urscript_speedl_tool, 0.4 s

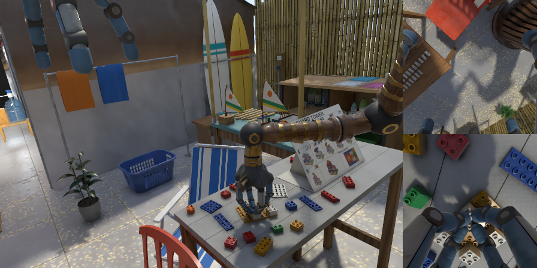R 137 599 846, 0 100 -1, -23 1 97, 10, tips 0 -12 177, 18 -1 179, -1 17 179, -17 -1 179. L -202 9 395, 0 100 0, 78 0 63, 195, tips 0 110 179, 110 0 179, 0 -110 179, -110 0 179. Base. Camera 642, -3 33 94, 100 10 0

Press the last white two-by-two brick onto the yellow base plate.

speedl(in_tool([0.001, -0.002, -0.040, 0.00, 0.00, 0.00]), a=5) # right
rq_move(213) # right
set_thumb([0.000, -0.037, 0.006]) # right
set_index([0.041, 0.000, 0.011]) # right
set_middle([0.000, 0.037, 0.010]) # right
set_ring([-0.043, 0.000, 0.011]) # right
speedl(in_tool([-0.002, 0.000, 0.000, 0.00, 0.00, 0.00]), a=5) # left
rq_move(0) # left
set_thumb([0.000, 0.000, 0.000]) # left
set_index([0.000, 0.000, 0.000]) # left
set_middle([0.000, 0.000, 0.000]) # left
set_ring([0.000, 0.000, 0.000]) # left
set_base([0.000, 0.000, 0.000])
